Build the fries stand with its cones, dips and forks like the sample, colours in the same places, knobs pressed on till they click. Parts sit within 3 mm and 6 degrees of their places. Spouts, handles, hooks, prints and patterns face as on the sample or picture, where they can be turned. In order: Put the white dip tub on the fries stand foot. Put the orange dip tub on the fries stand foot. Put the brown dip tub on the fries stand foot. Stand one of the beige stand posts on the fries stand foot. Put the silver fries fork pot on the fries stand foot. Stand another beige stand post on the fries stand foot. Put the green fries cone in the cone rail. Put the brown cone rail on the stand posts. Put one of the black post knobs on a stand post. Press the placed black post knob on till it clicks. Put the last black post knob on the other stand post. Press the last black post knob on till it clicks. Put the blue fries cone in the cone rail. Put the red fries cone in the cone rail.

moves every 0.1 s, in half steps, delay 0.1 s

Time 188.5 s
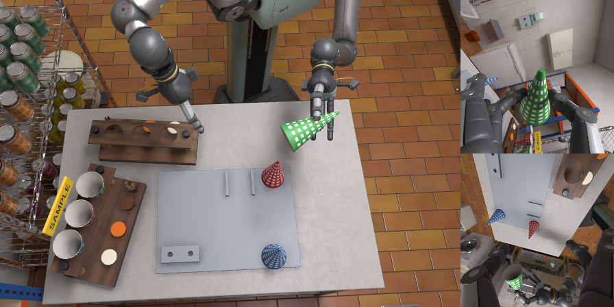C567 R487717371538592490468523592096t500443645i523602630m500556647r477602629e494643448 L560722371485491402475404512032t500526645i523413641m500476647r477414640e609791475

R605500474491478473500 L468512526495492524500e494490489
R607502473492478476500 L481512521496494516500e494494493
R605508474494480478500 L493506512e494498498
R594514479495484481500 Le496498499
R572516485495490485500 L499498504499500502500
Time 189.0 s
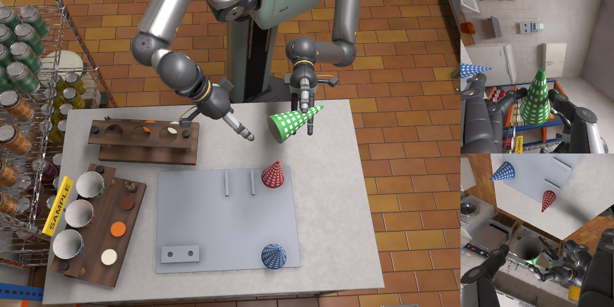C567 R515718363559580494457538582096t500443645i523602630m500556647r477602629e492646440 L554725376491486401489402515032t500526645i523413641m500476647r477414640e608790474

R542512493497496492500
R520504499 L500496504500500500500
L500496504
hold
R500500504500498500500
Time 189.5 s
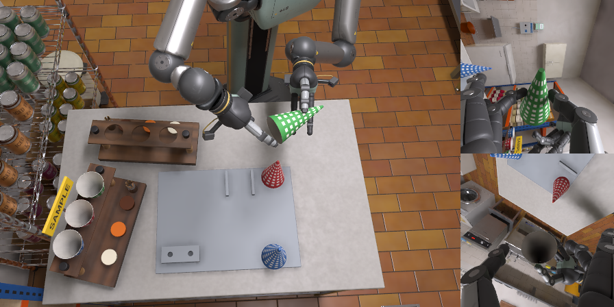C567 R524720361564577495456542580096t500443645i523602630m500556647r477602629e493647438 L554725376492486401490402515032t500526645i523413641m500476647r477414640e607790474

hold
hold
hold
Le520488488
Le537476478
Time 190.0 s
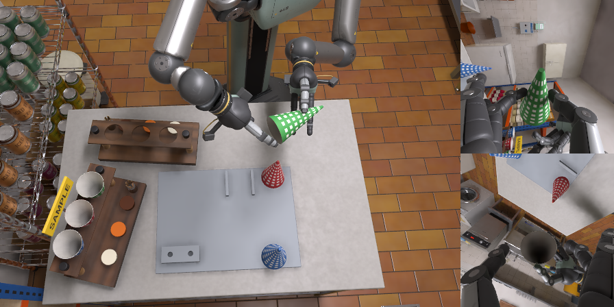C567 R524720361564577495455542579096t500443645i523602630m500556647r477602629e493647438 L554725376492486401490402514032t500526645i523413641m500476647r477414640e609789473

Le540470475
hold
hold
hold
hold
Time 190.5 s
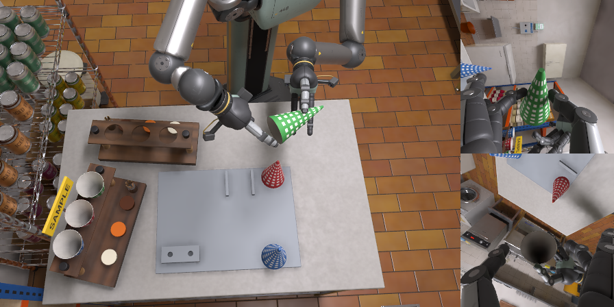C567 R524720361564577495455542579096t500443645i523602630m500556647r477602629e493647438 L554725376492486401490402515032t500526645i523413641m500476647r477414640e614785470

hold
hold
B500501498
B500502491
B501504479
B501507467
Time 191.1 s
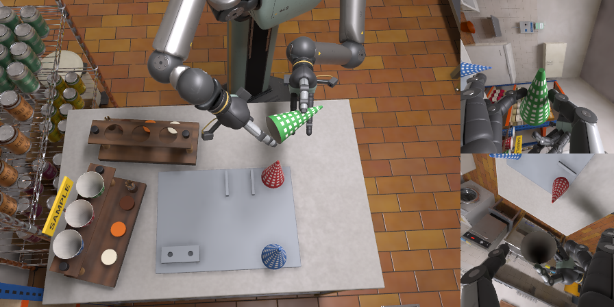C567 R521720361563577494457542580096t500443645i523602630m500556647r477602629e492647439 L552725376490486401490402515032t500526645i523413641m500476647r477414640e613785469

B501509455
R500496504 B502511446
B502512439
B502513433
B503515426
